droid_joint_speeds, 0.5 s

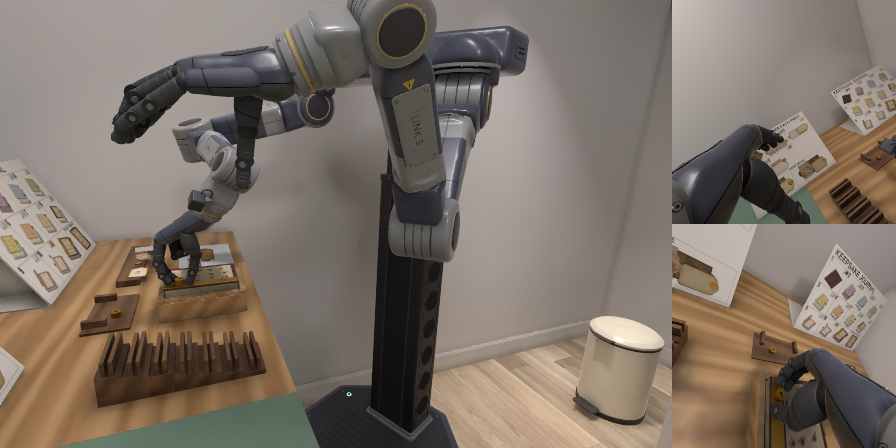R joints 21 73 -99 90 42 -101 123, 503 -118 81, 1 1 -100, 63 -78 0, 23, tips 15 27 125, 24 66 125, 6 65 125, -10 42 59, -22 40 54. L joints 19 56 -2 83 57 -93 -22, 599 178 338, 20 -45 -87, -73 52 -44, 96, tips 15 12 123, 21 -106 124, 4 -106 125, -13 -107 122, -28 -104 102. Torso joints 593. Base. Camera 781 568 371, -69 -67 -25, -70 71 2

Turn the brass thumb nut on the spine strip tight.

[0.02, 0.01, -0.01, 0.04, -0.01, 0.02, -0.05, 0.74, 0.000, 0.000, 0.000, -0.002, -0.001, 0.000, 0.002, 0.002, 0.000, 0.000, -0.002, 0.009, 0.000, -0.001, 0.008, 0.00, 0.00, 0.00, 0.00, 0.00, 0.00, 0.00, 0.00, 0.000, 0.000, 0.000, 0.000, 0.000, 0.000, 0.000, 0.000, 0.000, 0.000, 0.000, 0.000, 0.000, 0.000, 0.000, 0.000, 0.000, 0.000, 0.000]
